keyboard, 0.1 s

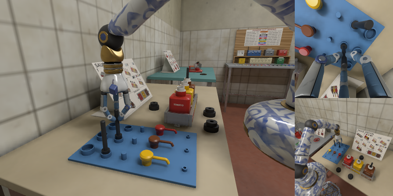R -107 213 501, 0 100 0, -94 0 35, 9, tips 0 -12 147, 11 6 147, -11 7 147. Base. Camera 314, 0 29 96, 100 2 0

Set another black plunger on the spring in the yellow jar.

> d3 r12 w2 x9
